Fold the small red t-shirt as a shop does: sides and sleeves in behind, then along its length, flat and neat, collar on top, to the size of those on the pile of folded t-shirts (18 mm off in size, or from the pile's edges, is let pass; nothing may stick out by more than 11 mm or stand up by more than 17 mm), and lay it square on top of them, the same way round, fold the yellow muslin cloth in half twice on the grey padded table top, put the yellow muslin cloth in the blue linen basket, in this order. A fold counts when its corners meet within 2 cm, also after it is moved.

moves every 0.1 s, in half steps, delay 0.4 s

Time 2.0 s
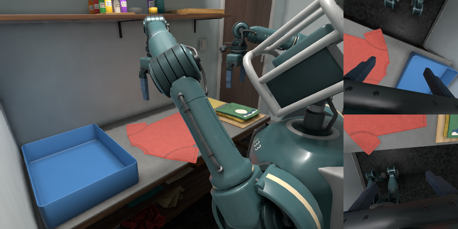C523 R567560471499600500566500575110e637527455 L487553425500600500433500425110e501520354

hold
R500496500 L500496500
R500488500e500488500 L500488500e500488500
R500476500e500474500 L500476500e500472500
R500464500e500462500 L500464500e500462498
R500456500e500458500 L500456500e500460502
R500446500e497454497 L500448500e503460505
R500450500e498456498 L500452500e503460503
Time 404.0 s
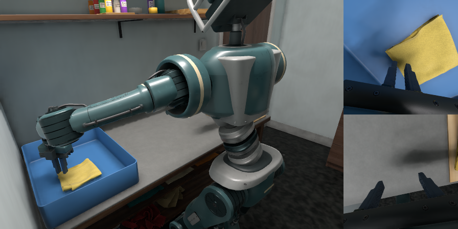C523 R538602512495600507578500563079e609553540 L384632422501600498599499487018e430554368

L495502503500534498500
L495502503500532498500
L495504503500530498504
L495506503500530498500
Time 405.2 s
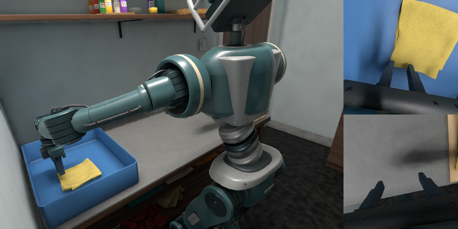C523 R538602512495600507578500563079e609553540 L381634425504600496567494426030e428557374

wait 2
L500502502500490500500
L500504502500480500500
L500504502500476500500
L500504502500478500500
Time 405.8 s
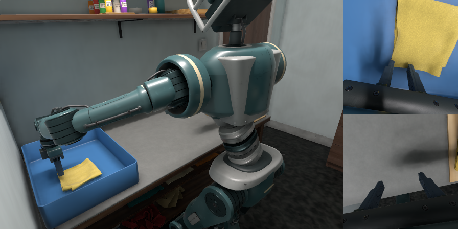C523 R538602512495600507578500563079e609553540 L380634425504600495562494422030e428558375

L500508502
L500510502500496500500
L500510500
L500508500
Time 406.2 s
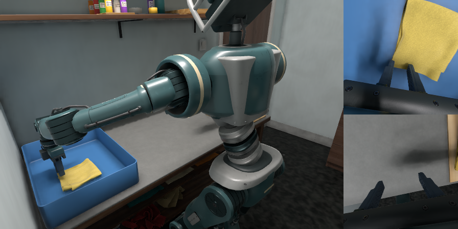C523 R538602512495600507578500563079e609553540 L380635425504600496572494431030e428558376

hold
hold
hold
L500502498
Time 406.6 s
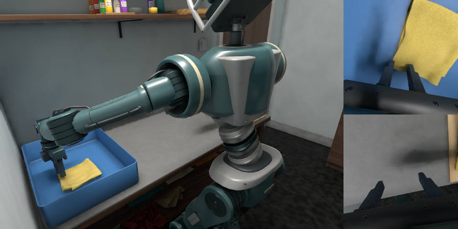C523 R538602512495600507578500563079e609553540 L380637425504600496575494434030e428559376

L500504498
L500504500
L500506500
L500506500
L500506500
L500506500
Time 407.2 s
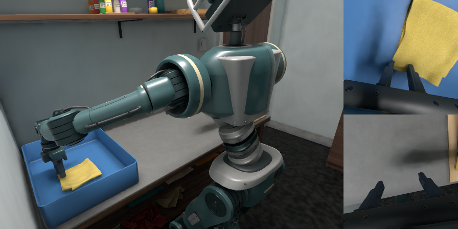C523 R538602512495600507578500563079e609553540 L380638425504600496575494434030e428559377

hold
L500506500
hold
hold
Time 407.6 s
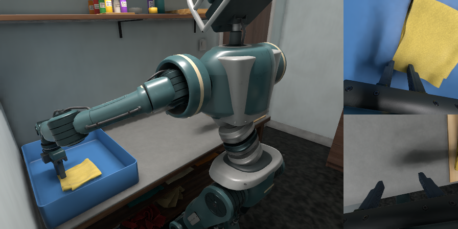C523 R538602512495600507578500563079e609553540 L380639425504600496575494434030e428560377

hold
L502506500500500498496
L503506497
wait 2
L503506497498500498497
hold
L503504497
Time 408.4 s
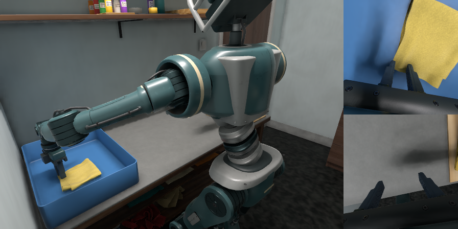C523 R538602513495600507578500563079e609553540 L380639425505600496575494434026e428560377

L503506497
L503506497500500498496
hold
L503506495498500498500
hold
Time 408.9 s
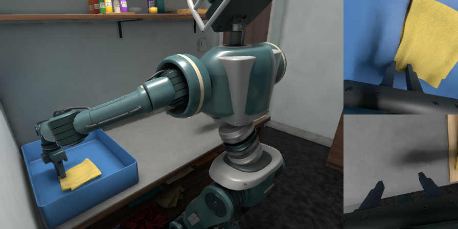C523 R538602513495600507578500563079e609553540 L381639425505600496575493434023e428560377

hold
hold
hold
hold
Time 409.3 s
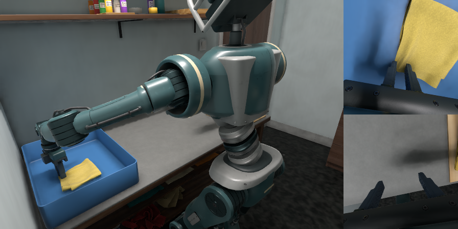C523 R538602512495600507578500563079e609553540 L381639425506600496575493434020e428560377

L502506498498500498496
L503506495
hold
hold
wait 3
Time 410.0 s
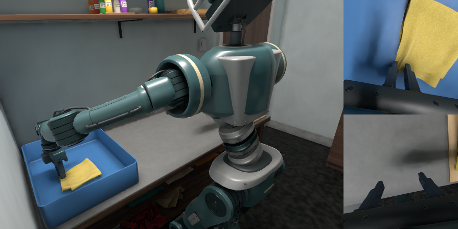C523 R538602513495600507578500563079e609553540 L381639424506600495575492434016e428560377

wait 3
L502502498
L502498498
L502492498
L500486500500500500505
L500482500
L500480502500498500506
L499484504500492500500
L499490506500486500503
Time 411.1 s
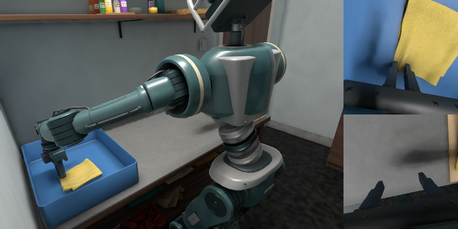C523 R538602512495600507578500563079e609553540 L382638424506600494575492434016e429559376

L500492508500482502500
L498492509500478502505
L496492509500476502500
L496492511500474502505
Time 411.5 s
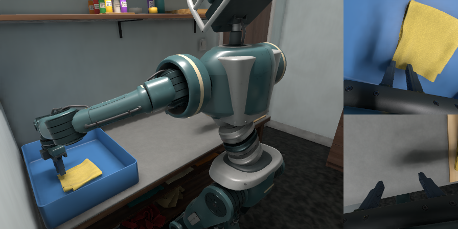C523 R538602512495600507578500563079e609553540 L382634425506600495577492437027e428558375

L496492511498472502500
L496492509498470502505
L494492510500468502500
L492492510500468502506
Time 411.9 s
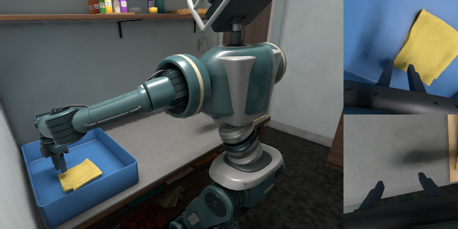C523 R538602512495600507578500563079e609553540 L381632427506600496587493451036e428558376

L494492510500468502500
L494494510500466502505
L492494510500466502500
L492494510500466502506
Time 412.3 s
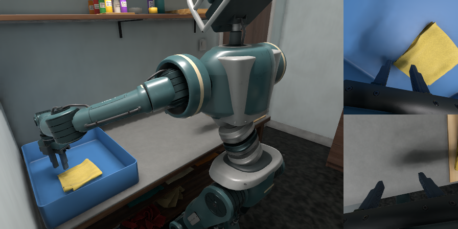C523 R538602512495600507578500563079e609553540 L380630429505600497596494473046e428558377

L492496508501466504500
L490496509499466504505
L490496509500466502500
L492496508500466502505
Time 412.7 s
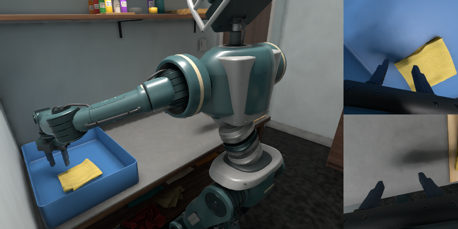C523 R538602512495600507578500563079e609553540 L378629431504600498600496499057e427558379

L492498508500468502500
L491500506500470502505
L491500504500472502500
L491500504498474502503
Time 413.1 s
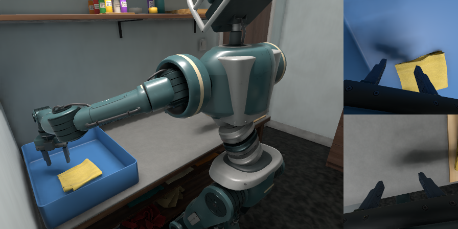C523 R538602513495600507578500563079e609553540 L376628433503600499597498525068e427558381

L491500504498476502500
L491502504500478502503
L490502502500480502500
L492502502500482502500
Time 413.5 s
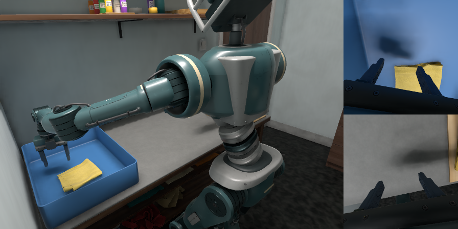C523 R538602512495600507578500563079e609553540 L374627434502600499589499546077e427559383

L496502501
L500502500500498500500
hold
L500500500
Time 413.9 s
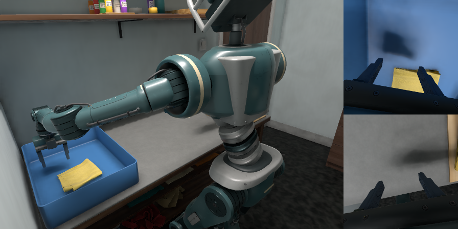C523 R538602512495600507578500563079e609553540 L372628435500600499580500560080e427559385

L502498500500500500503
L506494492
L514490480500500500505
L520484473
L526482469500500500505
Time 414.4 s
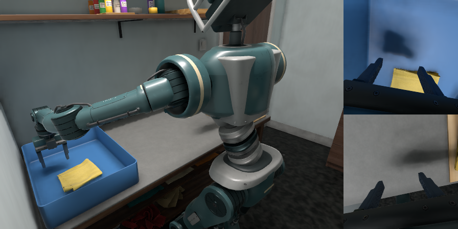C523 R538602512495600507578500563079e609553540 L372628435500600499578500562080e427559385

L527480467
L529480465502500500504
L527480467
L526482469500500500504
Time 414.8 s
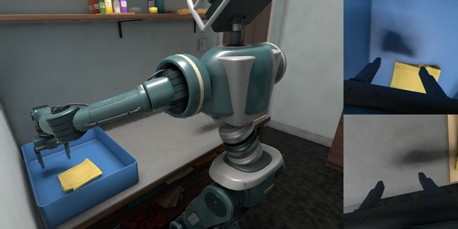C523 R538602512495600507578500563079e609553540 L376625431500600499578501562092e427558379

L522484472
L517488478
L509494488
L503498495
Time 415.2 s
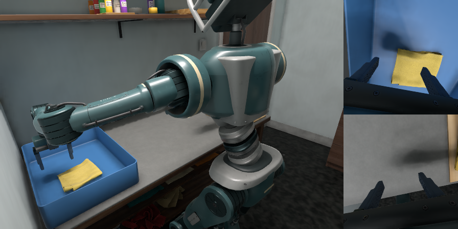C523 R538602512495600507578500563079e609553540 L382621423500600500578500562100e430553368

hold
hold
L502484502502500498510
L507468503
